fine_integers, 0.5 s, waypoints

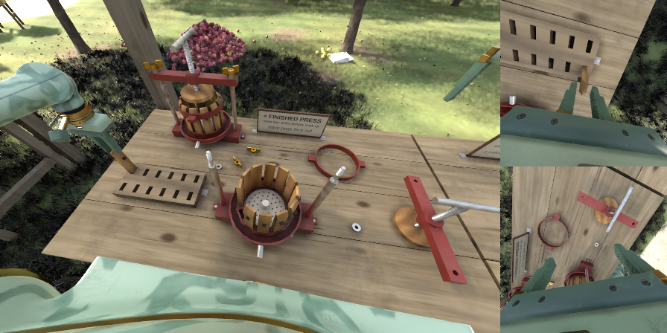R 470 -384 1172, 0 0 -100, -83 -56 0, 110. L 437 507 960, 0 0 -100, 0 100 0, 26. Base. Head 9 54. Camera 137 11 1368, 58 9 -81, 15 -99 0
47047,-38359,117223,-27759,14662,73,11000,43672,50742,95968,4,-31415,-1,2613,0,0,0,1518,9413

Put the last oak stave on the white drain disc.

46989,-38421,117185,-27754,14675,140,11000,43621,50744,92395,83,-31412,56,13,1,0,-1,1493,9417
